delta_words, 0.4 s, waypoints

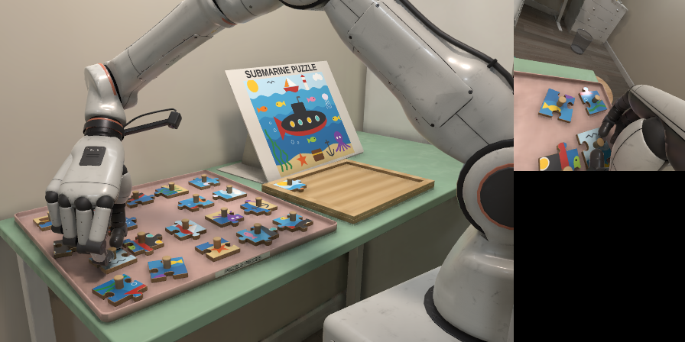R -239 359 689, -1 100 -1, -3 -1 -100, 10, tips 24 44 154, 25 90 156, 9 62 105, -14 57 94, -30 56 84. Base. Camera 374, 0 30 95, 100 1 0

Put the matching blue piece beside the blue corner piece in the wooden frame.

R right 1 down 6 open 1t500500500i500500500m500500500r500500500l500500500 B500500500
